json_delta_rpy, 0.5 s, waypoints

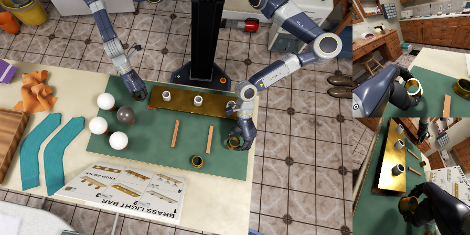R 424 -276 948, 21 -15 -97, 58 82 -1, 38, tips 15 21 124, 24 74 125, 6 73 125, -10 40 59, -21 41 54. L 602 179 946, 33 -33 -88, -72 -69 -1, 38, tips 15 -18 124, 24 -70 125, 6 -71 125, -10 -40 60, -21 -39 54. Base. Camera 841 16 1895, -32 -10 -94, -13 99 -6

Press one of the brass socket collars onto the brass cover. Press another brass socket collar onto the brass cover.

{"right": {"position": {"x": -12.6, "y": 102.6, "z": 23.3}, "rotation": {"roll": 0.1, "pitch": -0.2, "yaw": -12.6}, "grip": 0.24, "thumb": {"thumb_x": 1.1, "thumb_y": 18.7, "thumb_z": -4.2}, "index": {"index_x": -1.1, "index_y": -9.5, "index_z": -1.5}, "middle": {"middle_x": 0.0, "middle_y": -9.0, "middle_z": -2.0}, "ring": {"ring_x": 0.0, "ring_y": 1.1, "ring_z": -2.7}, "little": {"little_x": 0.0, "little_y": 0.6, "little_z": -2.5}}, "left": {"position": {"x": -135.4, "y": -12.5, "z": 23.7}, "rotation": {"roll": -0.4, "pitch": 0.1, "yaw": -3.2}, "grip": 0.24, "thumb": {"thumb_x": 2.1, "thumb_y": -21.2, "thumb_z": -4.8}, "index": {"index_x": -2.0, "index_y": 11.1, "index_z": -2.0}, "middle": {"middle_x": -0.3, "middle_y": 10.1, "middle_z": -3.0}, "ring": {"ring_x": 0.0, "ring_y": -1.0, "ring_z": -2.5}, "little": {"little_x": -0.3, "little_y": -1.4, "little_z": -2.7}}, "base": {"forward": 0.1, "left": -0.1, "turn_left": 0.0}}
